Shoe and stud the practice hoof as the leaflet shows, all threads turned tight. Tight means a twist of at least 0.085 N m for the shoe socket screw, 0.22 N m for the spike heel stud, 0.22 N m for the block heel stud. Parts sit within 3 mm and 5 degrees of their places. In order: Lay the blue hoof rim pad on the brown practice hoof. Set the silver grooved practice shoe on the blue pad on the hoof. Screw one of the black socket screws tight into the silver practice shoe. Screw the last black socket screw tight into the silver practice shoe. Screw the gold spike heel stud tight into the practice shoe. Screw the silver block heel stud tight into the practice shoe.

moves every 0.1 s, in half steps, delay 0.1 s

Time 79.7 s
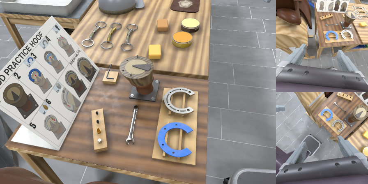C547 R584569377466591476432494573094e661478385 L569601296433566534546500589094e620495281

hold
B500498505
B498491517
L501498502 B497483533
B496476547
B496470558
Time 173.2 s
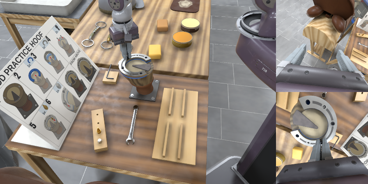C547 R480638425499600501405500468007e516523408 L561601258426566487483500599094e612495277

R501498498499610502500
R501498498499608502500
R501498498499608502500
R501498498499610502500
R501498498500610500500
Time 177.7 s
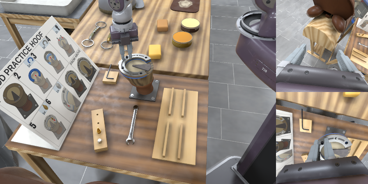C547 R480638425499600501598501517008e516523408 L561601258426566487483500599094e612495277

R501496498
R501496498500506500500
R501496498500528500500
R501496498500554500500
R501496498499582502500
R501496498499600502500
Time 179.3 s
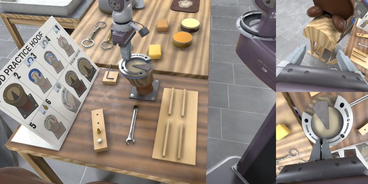C547 R480638425499600501451500413008e516523408 L561601258426566487483501599094e612495277

R501498498499610502500
R501498498500610500500
R501498498499608502500
R501498498499608502500
R501498498499608502500
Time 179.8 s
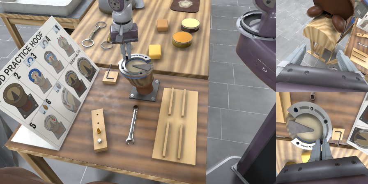C547 R480638425499600500400499499008e516523408 L561601258426566487483500599094e612495277

R501498498500608500500
R501498498500610500500
R501498498501610502500
R501498498501608502500
R501498498499604502500
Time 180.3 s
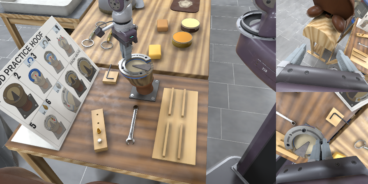C547 R480638425499600501449499586008e516523408 L561601258426566487483500599094e612495277

R501498498500590500500
R501498498500568500500
R501498498499538502500
hold
R501498498500502500500
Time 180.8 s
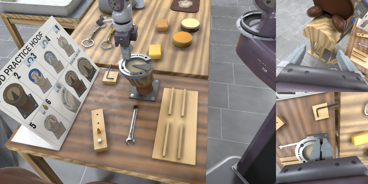C547 R480638425499600501519500598008e516524408 L561601258426566487483500599094e612495277

hold
hold
R501498498500472500510
R501498498500442500509
R501498498500416500500
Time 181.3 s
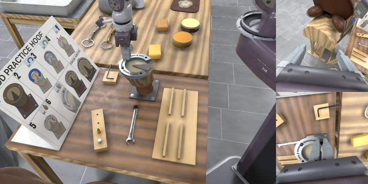C547 R480638425499600501505499600018e516524408 L561601258426566487483500599094e612495277

R502498499500400500500
R502496499500394500500
R504496501500392500500
R504498501500390500500
R502498499500390500500
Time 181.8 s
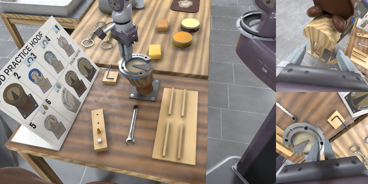C547 R480638425499600501421499561017e516523408 L561601258426566487483500599094e612495277

R502498499500390500500
R502498499500392500500
R502498499501392498500
R502498499501392498500
R502498501500392500500
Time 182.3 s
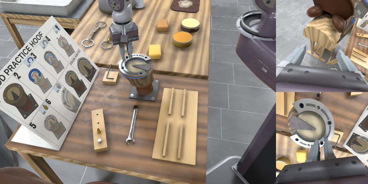C547 R480638424499600501407499462017e516523408 L561601258426566487483500599094e612495277

R502498501500392500500
R502498499500390500500
R502496499500392500500
R502496499500392500500
R502498499501390498500
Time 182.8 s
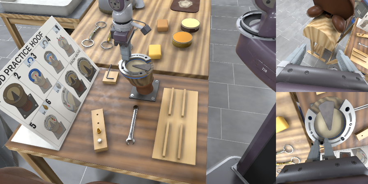C547 R480638425499600500486500401017e516523408 L561601258426566487483500599094e612495277

R502498499501392498500
R502498501500392500500
R502498501500390500500
R502498499500390500500
R502498499500392500500
